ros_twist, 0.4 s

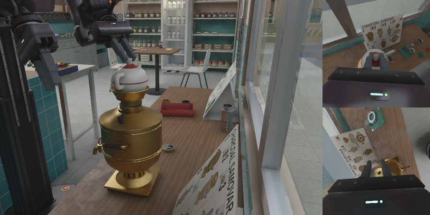R 515 -296 383, 49 -11 -87, -84 21 -50, 28. L 599 -96 420, 69 -28 -66, -38 -93 0, 19. Base. Camera 975 -694 522, -39 85 -34, 91 42 0

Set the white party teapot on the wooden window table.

right_twist: {linear: {x: 0.000, y: 0.000, z: 0.000}, angular: {x: 0.00, y: 0.00, z: 0.00}}
right_gripper: {position: 0.028}
left_twist: {linear: {x: 0.000, y: 0.000, z: 0.007}, angular: {x: 0.00, y: 0.00, z: 0.00}}
left_gripper: {position: 0.000}
cmd_vel: {linear: {x: 0.000, y: 0.000}, angular: {z: 0.000}}
